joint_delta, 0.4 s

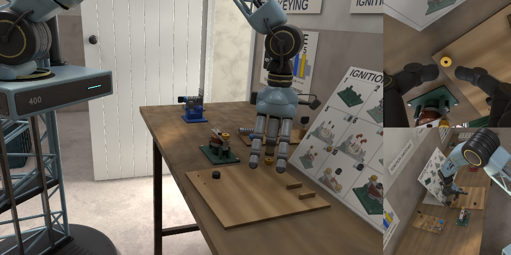R joints -33 43 -19 99 19 42 83, 713 223 49, -1 -1 -100, 19 -98 1, 23, tips 0 -24 158, 30 125 156, 0 22 160, -30 125 157. Torso joints 469. Camera 887 -555 376, -44 83 -33, 88 48 3

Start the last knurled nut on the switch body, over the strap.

R505519508503508477495500t500500500i500500500m500500500r500500500
